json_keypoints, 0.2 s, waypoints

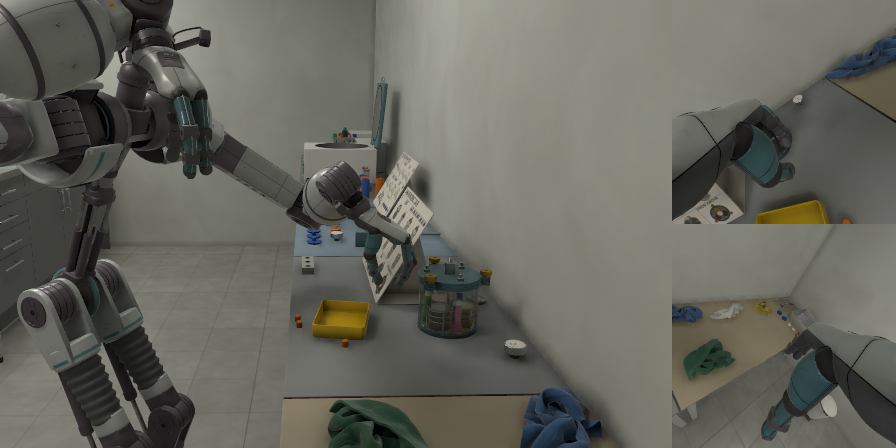R 460 -387 1297, -1 1 -100, 75 -67 -1, 119, tips 21 -14 152, 30 130 154, 6 130 155. L 678 120 965, 2 1 -100, -94 -33 -2, 27, tips 21 -34 153, 34 -81 154, 9 -81 154. Base. Camera 953 -1176 1417, -29 93 -24, 95 30 1
{"right": {"points": [460.7, -387.5, 1417.4, 408.0, -340.5, 1298.0, 511.8, -432.9, 1296.7], "thumb": [21.3, -13.6, 151.9], "index": [29.9, 129.6, 153.6], "middle": [5.8, 130.3, 154.5]}, "left": {"points": [675.0, 118.7, 1084.7, 655.6, 112.1, 964.2, 699.9, 127.5, 965.3], "thumb": [21.4, -34.1, 153.0], "index": [33.8, -81.3, 154.3], "middle": [9.2, -81.3, 154.5]}, "base": [0.0, 0.0, 0.000]}

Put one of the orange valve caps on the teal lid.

{"right": {"points": [460.6, -387.0, 1418.1, 408.0, -340.1, 1298.7, 511.8, -432.6, 1297.6], "thumb": [21.2, -13.5, 151.9], "index": [30.0, 129.5, 153.6], "middle": [5.7, 130.2, 154.5]}, "left": {"points": [644.2, 98.4, 1044.9, 624.7, 92.6, 924.5, 668.5, 104.6, 925.4], "thumb": [21.4, -35.2, 153.0], "index": [33.3, -81.7, 153.9], "middle": [9.2, -81.1, 154.1]}, "base": [0.1, 0.0, 0.000]}
